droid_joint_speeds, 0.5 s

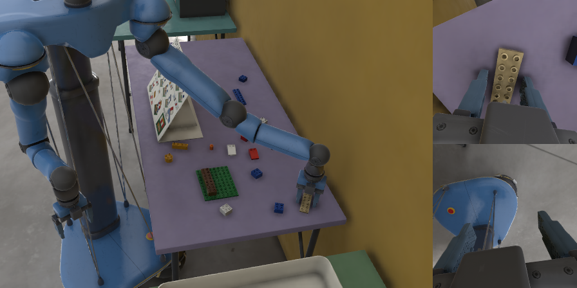R joints 6 -32 143 0 -111 -6, 229 -230 779, 0 0 -100, 0 -100 0, 94. L joints 24 52 34 0 -87 -83, 651 463 776, 0 -1 -100, -86 -50 1, 49. Torso joints 587. Base. Camera 1223 -549 1969, -55 53 -65, 66 75 4

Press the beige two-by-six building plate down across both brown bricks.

[0.00, 0.00, 0.00, 0.00, 0.00, 0.00, 0.00, 0.00, 0.01, -0.04, 0.00, 0.03, 0.00, 0.90, 0.000, 0.000, 0.000, 0.000]
